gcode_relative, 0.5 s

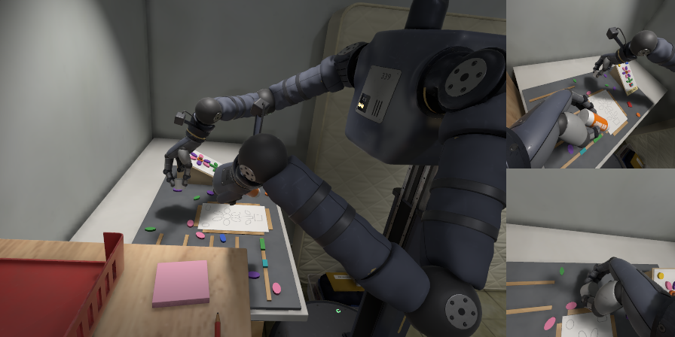R 572 -146 135, -8 36 -93, 81 -52 -27, 22, tips 15 30 124, 24 64 125, 6 69 125, -10 43 56, -22 42 51. L 413 70 238, -50 -62 -61, -86 43 27, 22, tips 16 -30 124, 24 -67 125, 6 -67 125, -10 -43 56, -22 -42 51. Base. Camera 509 637 531, -17 -90 -40, -98 15 9

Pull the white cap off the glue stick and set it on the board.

T1 G91 G1 X17.7 Y-36.3 Z-57.1 A-17.8 B-4.7 C5.3 S6.7
T2 G91 G1 X-23.0 Y-23.1 Z-27.9 A7.5 B-12.4 C-14.4 S6.7
